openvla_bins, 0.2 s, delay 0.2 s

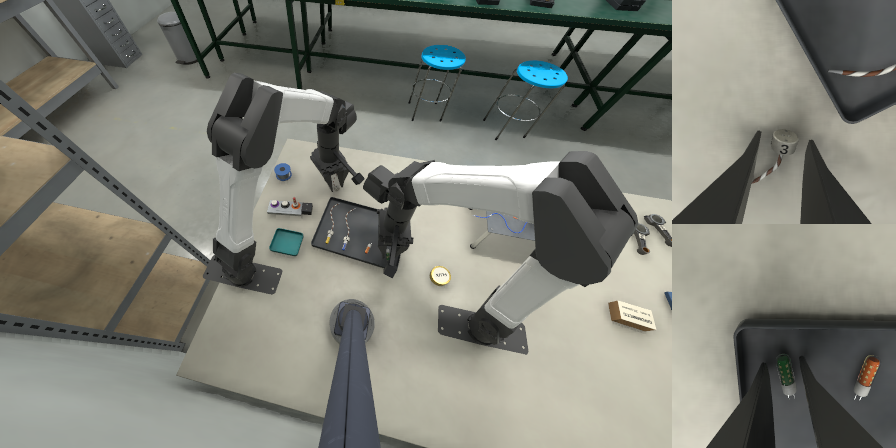R 139 84 658, 0 51 86, -99 -9 5, 23. L 2 -118 775, 1 50 87, -88 41 -23, 33. Camera 629, 0 -50 -86

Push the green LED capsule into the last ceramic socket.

128 128 128 128 128 128 13 128 128 128 128 128 128 42
